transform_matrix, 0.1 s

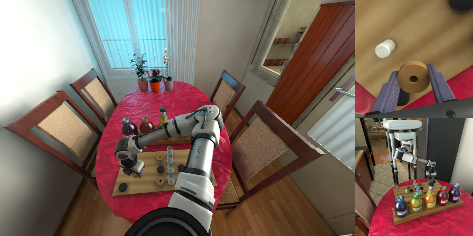R 587 141 829, 1 0 -100, -53 -85 -1, 42. Base. Head -11 40. Camera 253 -17 1469, 75 -15 -64, -20 -98 0
matrix: 0.848 -0.530 0.012 0.587 -0.530 -0.848 0.000 0.141 0.010 -0.007 -1.000 0.829; gripper: 0.042
base: 0.000 0.000 0.000
head: -0.199 0.698

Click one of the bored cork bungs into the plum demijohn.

matrix: 0.847 -0.531 0.011 0.624 -0.531 -0.847 0.000 0.148 0.010 -0.006 -1.000 0.871; gripper: 0.020
